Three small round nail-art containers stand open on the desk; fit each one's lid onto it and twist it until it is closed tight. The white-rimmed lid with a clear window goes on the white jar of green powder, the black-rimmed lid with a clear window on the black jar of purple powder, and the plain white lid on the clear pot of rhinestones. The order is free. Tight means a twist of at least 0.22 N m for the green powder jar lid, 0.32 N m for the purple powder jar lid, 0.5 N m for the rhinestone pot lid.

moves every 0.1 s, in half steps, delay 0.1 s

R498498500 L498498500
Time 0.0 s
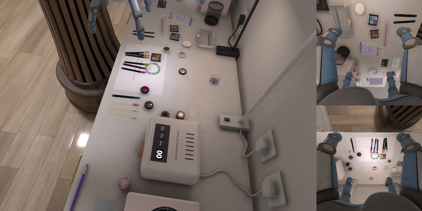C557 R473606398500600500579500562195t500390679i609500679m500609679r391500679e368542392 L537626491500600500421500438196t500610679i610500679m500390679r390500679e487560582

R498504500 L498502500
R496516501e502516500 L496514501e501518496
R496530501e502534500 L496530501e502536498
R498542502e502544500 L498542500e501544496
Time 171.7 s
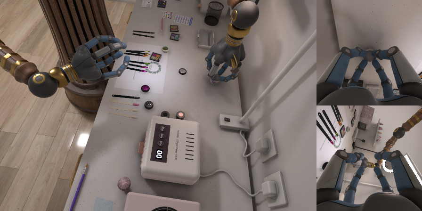C557 R470632387578500562530412463050t500465679i535500679m500535679r465500679e333606401 L571663392500600500423500436026t500523676i524500677m499477677r475501677e540563487

L498530502500594500500e489508488
L498530502500592500500
L498530502500592500500
L497530503500594500500
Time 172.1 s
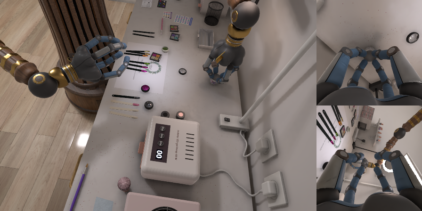C557 R470633386578500562530412463050t500465679i535500679m500535679r465500679e333606401 L572663391500600500400500501026t500523676i524500677m499478677r475501677e541562486

L497530503500596498500e491506488
L497530503500596498500e491504488
L497530503500596500500e487508488
L497530505500598500500e490510490
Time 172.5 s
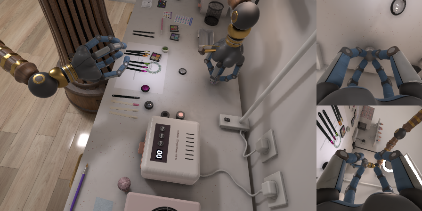C557 R470632386578500562530412463050t500465679i535500679m500535679r465500679e333606401 L571663391500600500426500567026t500523676i524500677m499478677r475501677e541561485

L497530505500598498500e492510490
L497530505500598498500e490512494
L497530505500598500500e489510494
L497530505500596500500e489512494
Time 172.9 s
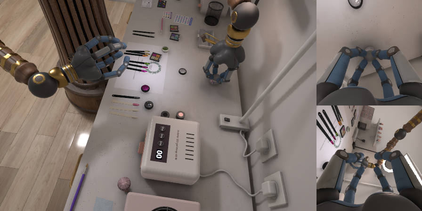C557 R470633386578500562530412463050t500465679i535500679m500535679r465500679e333606401 L571664391500600500490500600026t500523676i524500677m499478677r475501677e541560484

L497530505500596500500e489510498
L497530507498598500500e493512497
L497530507498598500500e493512497
L497530507500598500500e489514496
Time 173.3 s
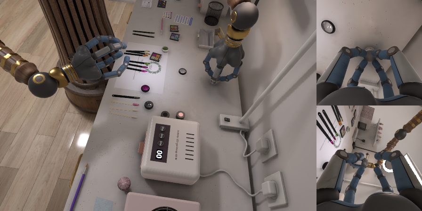C557 R470632386578500562530412463050t500465679i535500679m500535679r465500679e333607401 L571664391500600500559500581026t500523676i524500677m499478677r475501677e541559484

L497530507500598500500e491514496
L497530507500598500500e491512498
L499530506498598500500e493512495
L499526506500578500500
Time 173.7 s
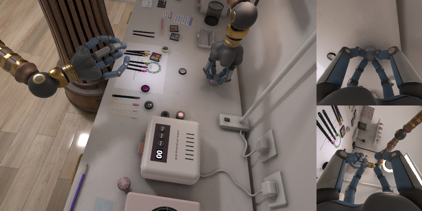C557 R470632386578500562530412463050t500465679i535500679m500535679r465500679e333607401 L570664391501600500598499520026t500523676i524500677m499478677r475501677e542558485

L499520506500540500500
L497514505
L495508505
L495506507
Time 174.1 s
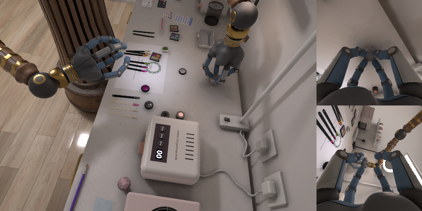C557 R470633386578500562530412463050t500465679i535500679m500535679r465500679e332607401 L571664391501600500600499493026t500523677i524500677m499478677r475501677e542557486

L497504507
L497502505
L497502505
hold
hold
